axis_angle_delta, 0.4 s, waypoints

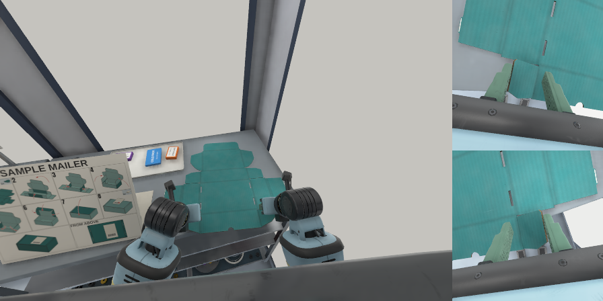R 372 -186 64, 45 8 -89, 1 -100 -8, 47. L 367 99 64, 46 -6 -89, 3 -100 8, 47. Base. Head -5 42. Camera 93 -7 599, 74 -6 -67, -9 -100 0

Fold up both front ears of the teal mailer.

right position: 0.1 -2.3 -3.2; rotation: 0.26 0.96 0.12 4.9; gripper: 4.6
left position: 0.0 2.3 -3.2; rotation: -0.25 0.95 -0.19 4.8; gripper: 4.6
base: 0.0 0.0 0.0
